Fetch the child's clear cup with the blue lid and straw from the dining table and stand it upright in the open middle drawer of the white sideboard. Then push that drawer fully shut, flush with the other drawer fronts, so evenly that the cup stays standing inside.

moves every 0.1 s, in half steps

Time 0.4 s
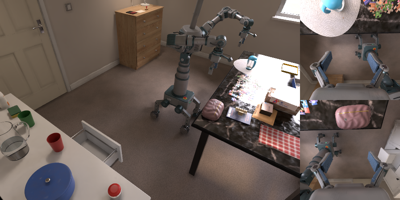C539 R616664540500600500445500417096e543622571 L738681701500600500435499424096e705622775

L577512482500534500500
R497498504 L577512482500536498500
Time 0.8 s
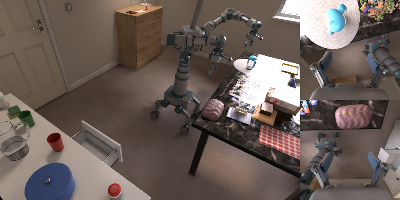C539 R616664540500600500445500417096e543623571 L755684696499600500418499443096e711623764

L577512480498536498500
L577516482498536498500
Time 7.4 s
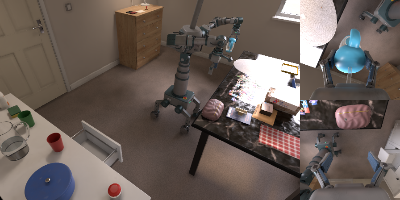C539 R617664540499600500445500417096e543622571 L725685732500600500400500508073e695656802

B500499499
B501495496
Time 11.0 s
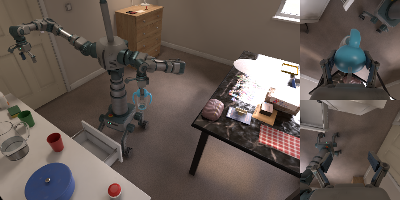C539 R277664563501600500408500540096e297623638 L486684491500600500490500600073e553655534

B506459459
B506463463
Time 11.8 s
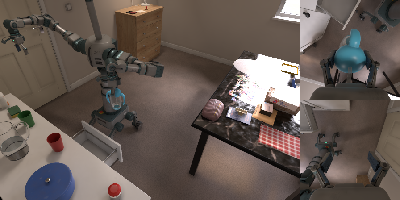C539 R251664594501600500415500553096e281622667 L445684490500600500506500600073e516656522

hold
hold
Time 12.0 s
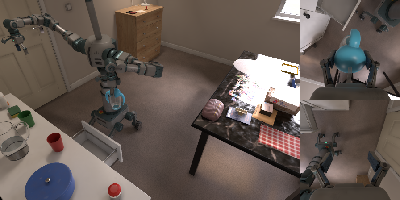C539 R251664594500600500416500554096e280622668 L445684490500600500506500600073e515656522

hold
hold
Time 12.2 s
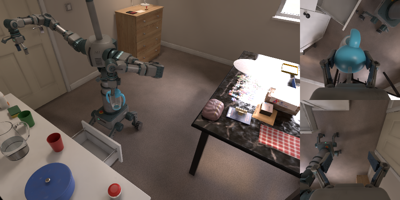C539 R251664594500600501415500553096e280622668 L446685490499600500506500600073e515656522

hold
hold
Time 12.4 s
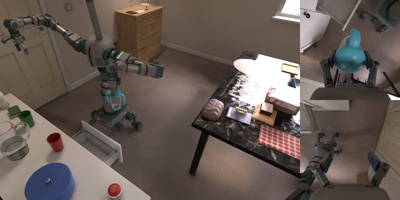C539 R251664594500600501416500553096e280622668 L446685490500600500506500600073e515656522

hold
hold
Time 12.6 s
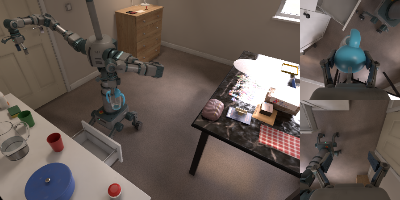C539 R251664594500600501416500554096e280623668 L445685490500600500506500600073e514655522

hold
L509530508500492500500
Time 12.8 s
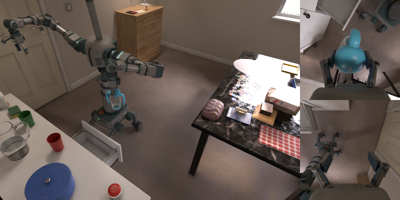C539 R251664594500600501416500553096e280623668 L446685490500600500505500600073e514656522

L518566514500484500500
L525590517500480500500
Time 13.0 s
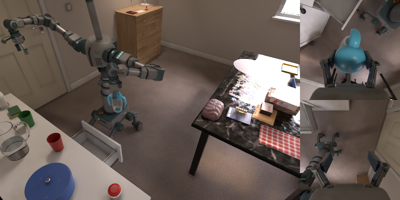C539 R251664594500600501416500553096e280623668 L448694492499600500498500600073e516662523

L527598517500478500500
L527602519500476500500
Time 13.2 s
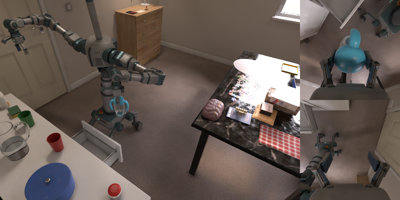C539 R251664594500600501416500553096e280623668 L451706493499600500489500599073e518673527

L527600519500476500500e512576545
L527600519498478498500e517552550
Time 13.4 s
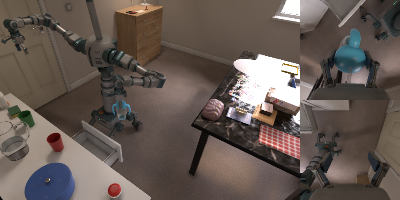C539 R251664594500600501416500553096e280623668 L453717495499600500480499598073e520682532

L525602519498478498500e517530548
L510600514500476500500
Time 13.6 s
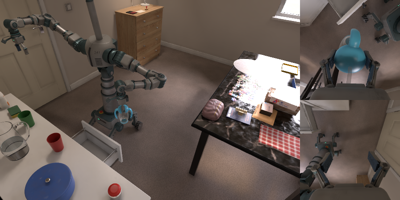C539 R251664594500600500416500553096e280623668 L455729497500600500472500596073e522686538

L494596509500476500500
L476572499498480500500e490498480
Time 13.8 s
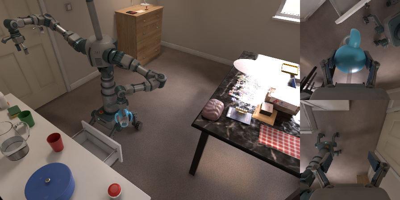C539 R251664594500600500416500553096e280623668 L454739497500600501463500593073e522687539

L461546493498484502500
L453534491500486502500e475458436
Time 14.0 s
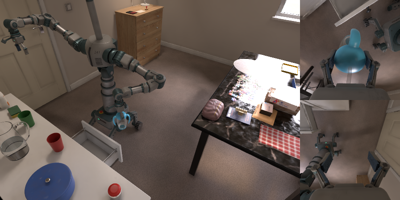C539 R251664594500600501416500553096e280622668 L449744496500600500458500591073e520685535

L457526490500486500500e474478444
L459512488498488502500e468526465
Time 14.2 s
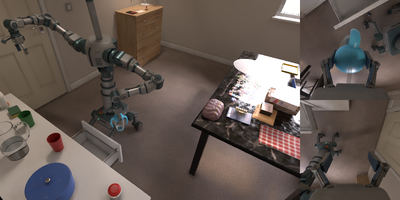C539 R251664594500600501415500553096e280622668 L444747495501600500454500589073e517682528

L457502488500490502500e465570483
L455502490500490500500e456580484
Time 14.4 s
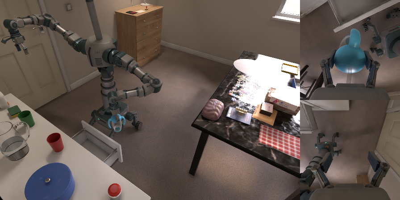C539 R251664594500600501415500553096e280622668 L439748494500600500450500587073e514689527

L451504489500490500500e451568479
L434506482498484502500e432576473
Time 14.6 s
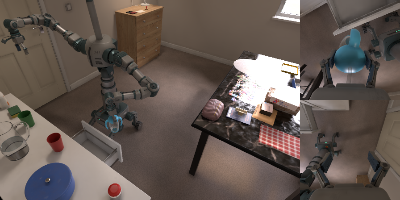C539 R251664594500600501415500553096e280622668 L434748492500600500447500585073e509697524

L411508477498478502500e407584464
L395508474500478500500e393564451
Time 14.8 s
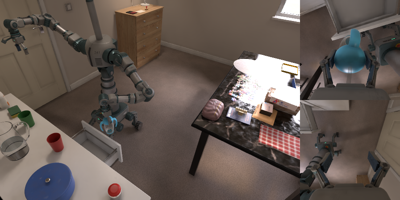C539 R251664594500600501416500553096e280623668 L423750489500600500439500579073e499706521

L393506472498478500500e396538448
L397506473498476502500e403518451
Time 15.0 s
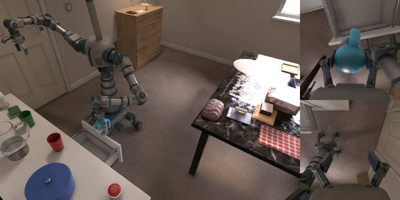C539 R251664594500600501415500553096e280622668 L411751486501600500433500574073e488710515

L399508473498476502500e402518459
L400512471498476502500e395524472
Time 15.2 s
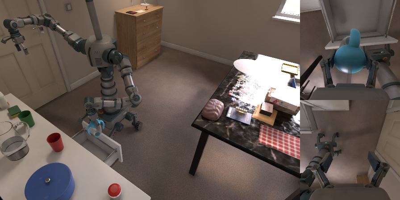C539 R251664594500600501416500553096e280622668 L400752483501600500426501568073e477712510

L401522473500476502500
L417542478498480502500
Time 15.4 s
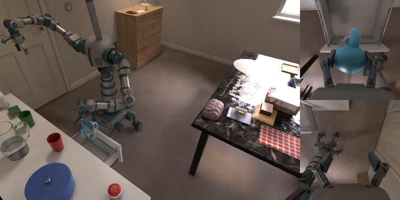C539 R251664594500600501416500553096e280623668 L389755480501600501421500561073e465715508

L434568484498486502500
L463588489
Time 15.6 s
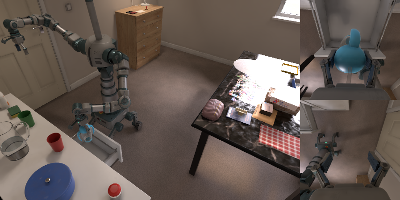C539 R250664594500600501416500553096e280623668 L382764478501600500418501558073e457718509

L487602495
L504608501
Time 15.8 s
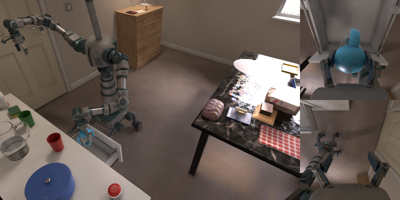C539 R251664594500600500416500553096e280623668 L380775478501600500418501558073e454721511

L508610501
L508602501
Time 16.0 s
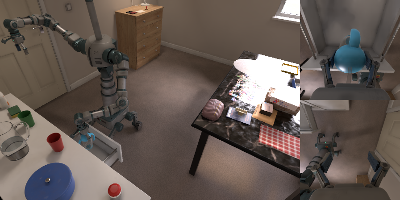C539 R251664594500600500416500553096e280623668 L380787478501600500418500558073e453724514

L508598501
L508590501
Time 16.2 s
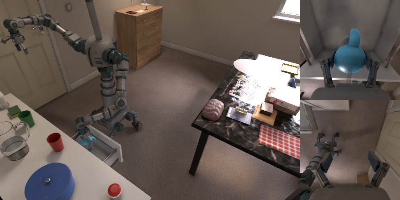C539 R251664594500600500416500553096e280623668 L380797478501600500418500558073e450726516

L510582502
L510570502
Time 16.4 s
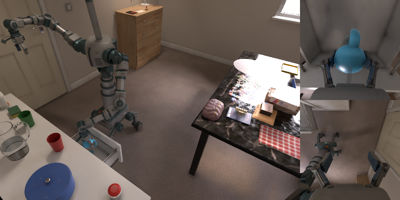C539 R251664594500600500416500553096e280623668 L381806478501600500418500558073e447728518

L508560501
L508550501
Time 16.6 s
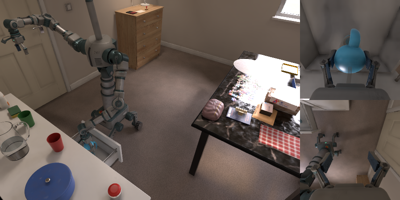C539 R251664594500600500416500553096e280623668 L381812478500600500418500558073e444729520

L506540501
L504530501
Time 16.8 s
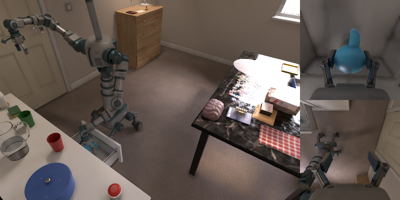C539 R251664594500600500416500553096e280623668 L381817478500600500418500558073e442730521

L504520501
L502508500
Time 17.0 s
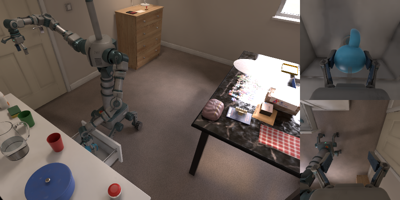C539 R251664594500600500416500553096e280623668 L381818478500600500418500557073e441730521

hold
L504502503
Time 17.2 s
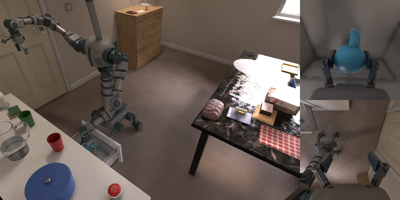C539 R251664594500600500415500553096e280622668 L381818478500600500418500558073e440730521

hold
L504502503500500500522
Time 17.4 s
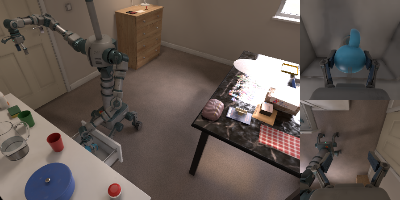C539 R251664594500600500416500553096e280622668 L381818478500600500418500558073e441730521

hold
L502498500
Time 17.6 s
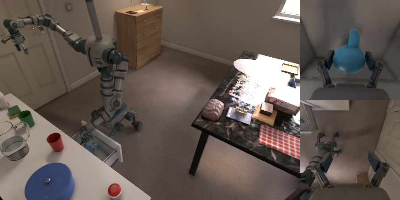C539 R251664594500600501416500553096e280622668 L381819478500600500418500558091e440731522

L502466500
L502432500
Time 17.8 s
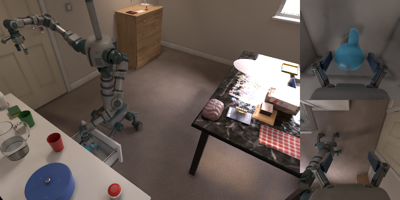C539 R251664594500600501416500553096e280622668 L381814478500600500418500558095e442730521

L502410502
L505402505
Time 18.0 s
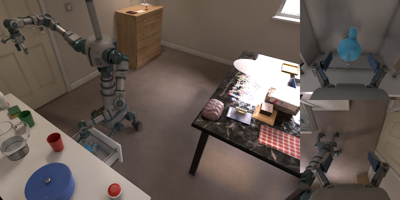C539 R251664594500600500416500553096e280622668 L381804478500600499418500558095e447729519

L515404519500500502500
L526414537498500502475
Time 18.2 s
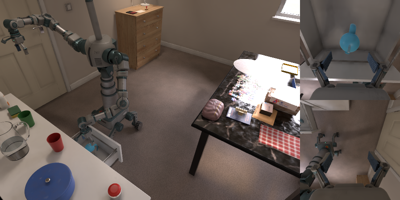C539 R251664594500600501415500553096e280622668 L383794481499600498418500558095e453728518

L540436556495500505500
L552460571493500507460
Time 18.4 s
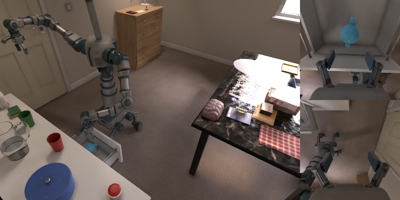C539 R251664594500600500415500553096e280622668 L388789487497600496418500558074e461728519

L558482580490500508464
L559492584490500508460
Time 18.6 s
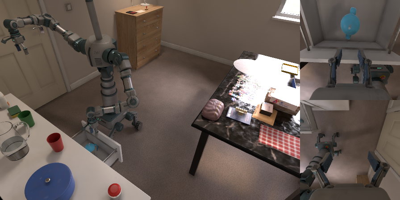C539 R251664594500600500416500553096e280623668 L394787496494599491418500558044e472728523

L559498584490500508477e585488536
L560500582490500508467
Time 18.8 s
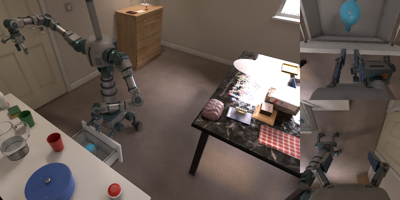C539 R251664594500600500416500553096e280622668 L400787505491599487418500557020e482727528

L557514578490500508500
L551532573491500506500
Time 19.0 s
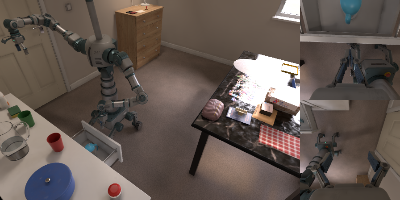C539 R251664594500600500416500553096e280622668 L406790513488598483418500557001e490725532

L531558542491500506500
L507578507493500507500
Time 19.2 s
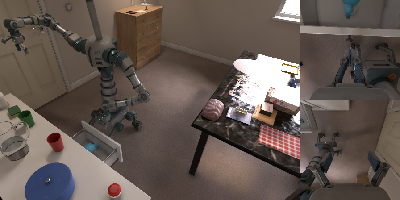C539 R251664594500600500416500554096e280622668 L408797516486597480418500557001e494725537

L492574486
L486556477
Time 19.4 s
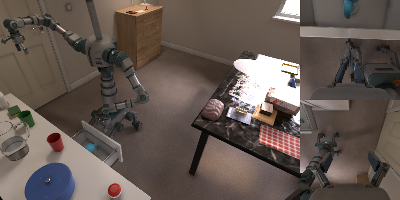C539 R251664594500600500416500553096e280622668 L407805514485597479418500557001e492728539

L489528484
hold
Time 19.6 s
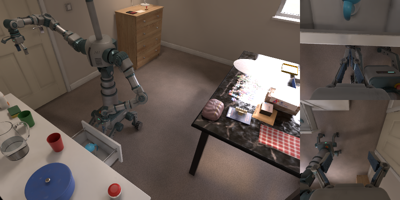C539 R251664594500600501415500553096e280622668 L406808513485597479418500557001e489730539

hold
hold
L502498498
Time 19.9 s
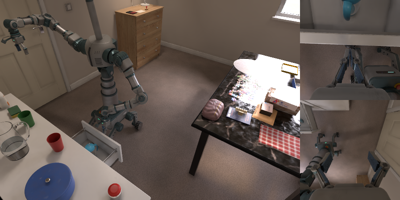C539 R251664594500600500415500553096e280622668 L406807513485597479418500557001e489730539

hold
L497498493
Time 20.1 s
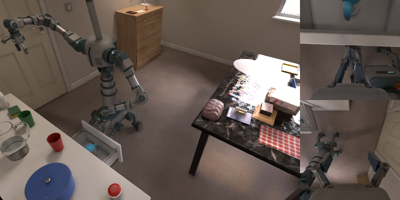C539 R251664594500600500415500553096e280622668 L406807513485597479418500557001e489730539

L489498484
L481498472498500502500
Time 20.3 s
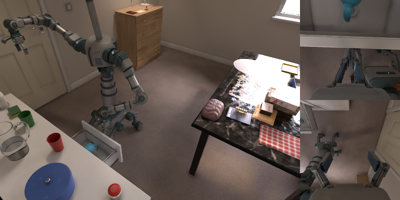C539 R251664594500600500416500553096e280622668 L405808511485597479418500557001e488730539

L473498458495500503500
L465498449493500505500
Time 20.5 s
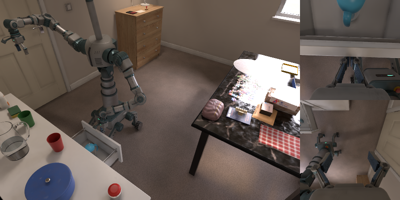C539 R251664594500600500415500553096e280622668 L403808508485596478418500557001e486731538

L452498430488500508500
L442498418486500510500e450508474
